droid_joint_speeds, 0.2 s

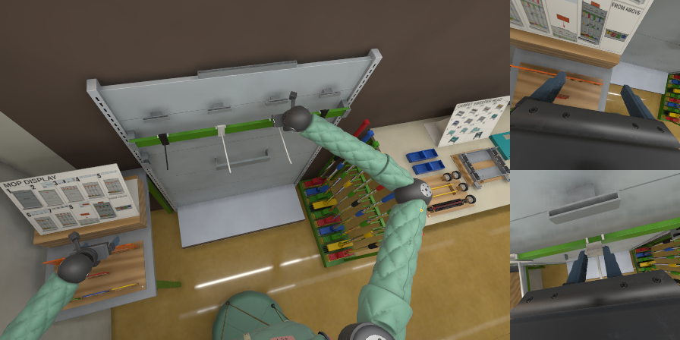R joints 81 51 -70 104 59 -82 53, 897 -291 482, 58 -3 -81, -5 -100 0, 29. L joints 76 90 -89 128 60 -55 45, 622 504 291, 51 -2 -86, -5 -100 0, 102. Torso joints 859. Base. Camera 339 67 1355, 37 -20 -91, -28 -95 9

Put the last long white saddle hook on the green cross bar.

[0.02, -0.09, 0.02, -0.20, 0.07, 0.00, -0.12, 1.00, 0.00, 0.00, 0.00, 0.00, 0.00, 0.00, 0.00, 0.07, 0.000, 0.000, 0.000, 0.00]
